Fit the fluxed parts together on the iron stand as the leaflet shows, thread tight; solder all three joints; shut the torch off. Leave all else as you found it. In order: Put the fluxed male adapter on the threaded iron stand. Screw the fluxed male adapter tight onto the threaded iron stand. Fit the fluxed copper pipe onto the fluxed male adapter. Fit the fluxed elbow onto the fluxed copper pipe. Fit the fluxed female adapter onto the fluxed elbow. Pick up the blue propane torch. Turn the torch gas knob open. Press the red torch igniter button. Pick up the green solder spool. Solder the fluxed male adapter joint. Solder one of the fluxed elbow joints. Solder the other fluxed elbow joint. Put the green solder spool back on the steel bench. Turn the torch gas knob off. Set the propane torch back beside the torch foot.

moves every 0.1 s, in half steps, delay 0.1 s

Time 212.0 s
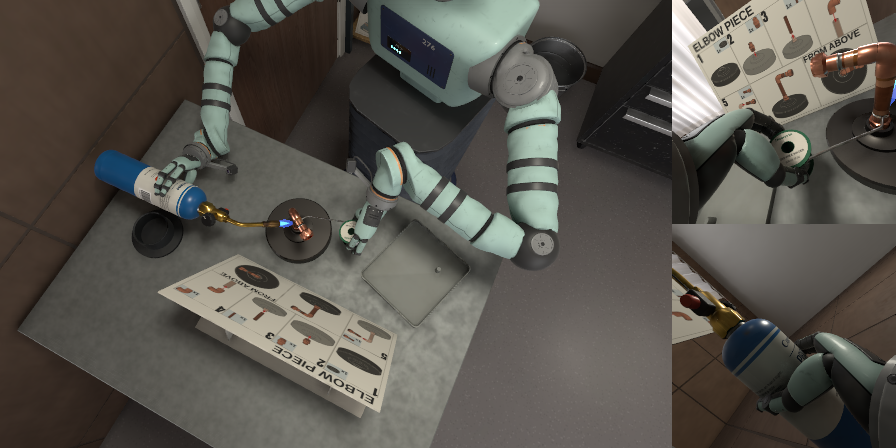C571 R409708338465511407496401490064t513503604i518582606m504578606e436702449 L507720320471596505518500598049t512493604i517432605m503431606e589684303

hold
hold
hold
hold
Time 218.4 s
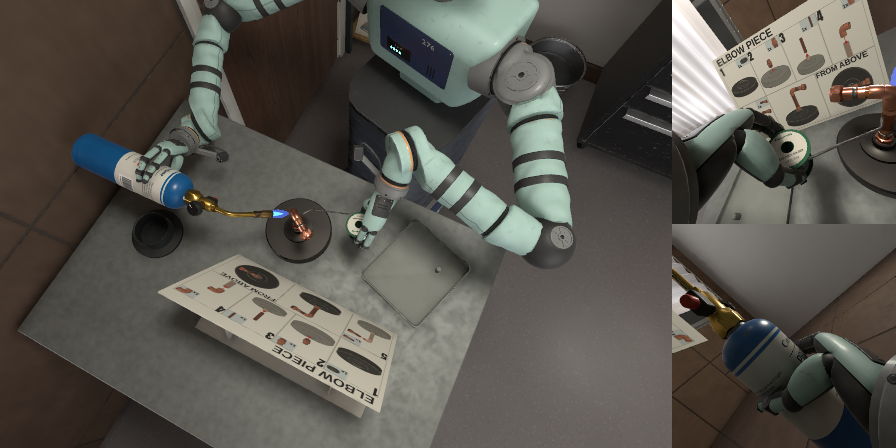C571 R408690337465511407496401490064t513503604i518582606m504578606e432694452 L511706320471596504516500599049t510492604i517431605m504430606e590674302

hold
hold
hold
hold
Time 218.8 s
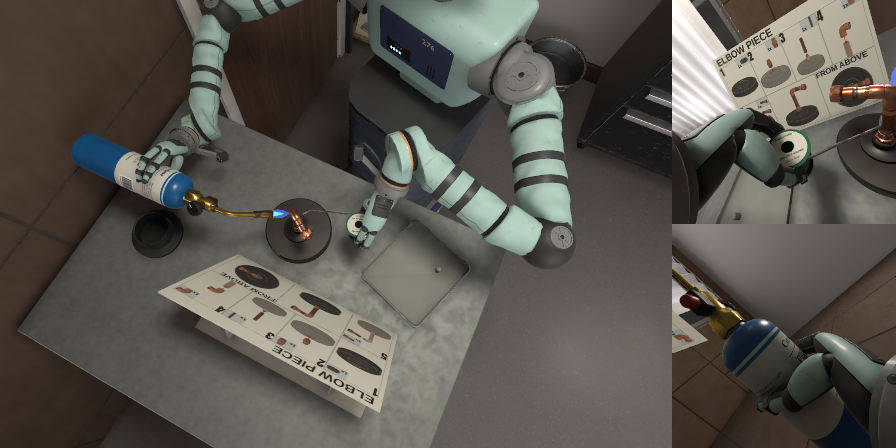C571 R408690337465511407496401490064t513503604i518582606m504578606e432694452 L511706320471596504516500599049t511492604i517431605m504430606e590674302

hold
hold
hold
Lt505465491m500513497
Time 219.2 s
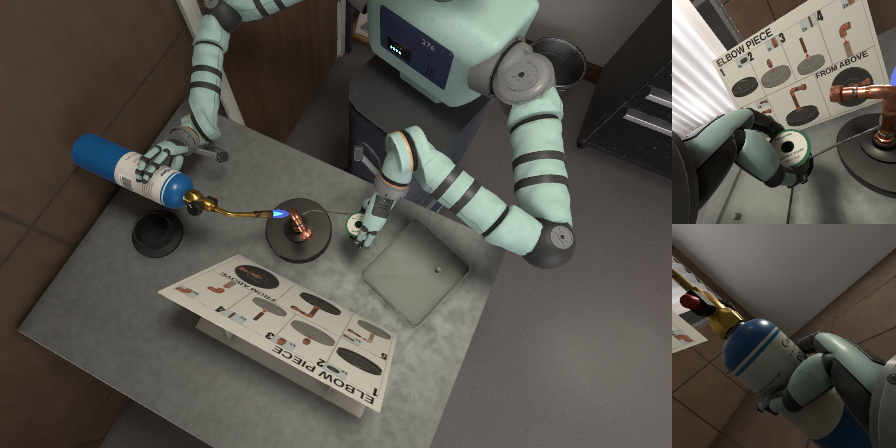C571 R408690337465511407496401490064t513503604i518582606m504578606e432694452 L511706320471596504516500599049t511492604i517431605m504430606e590674302

hold
hold
hold
hold
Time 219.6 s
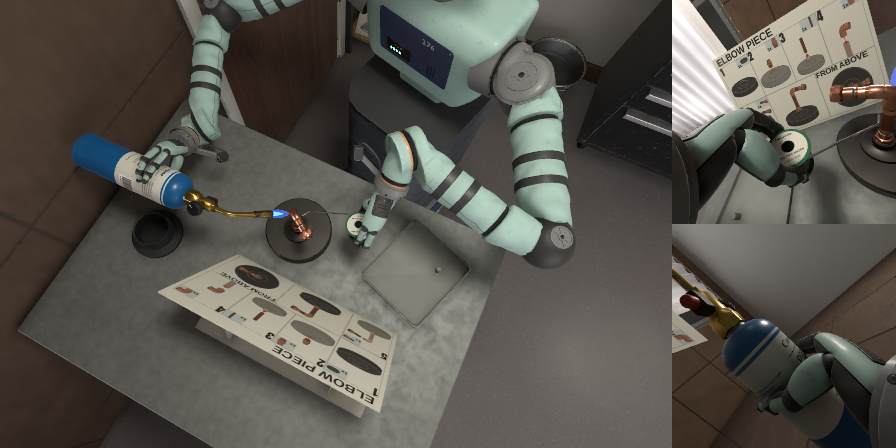C571 R408690337465511407496401490064t513503604i518582606m504578606e432694452 L511706320471596504516500599049t513492605i517431605m503431605e590674302

hold
hold
hold
hold
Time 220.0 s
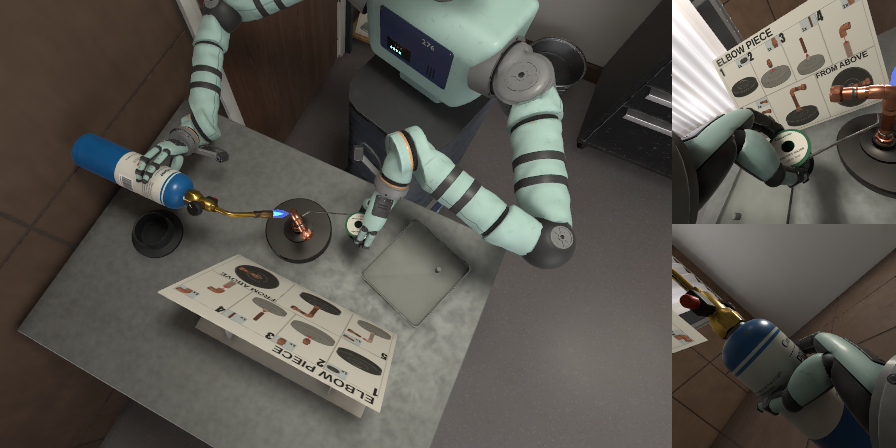C571 R408690337465511407496401490064t513503604i518582606m504578606e432694452 L511706320471596504516500599049t513492605i517431605m503431605e590674302

hold
hold
hold
hold
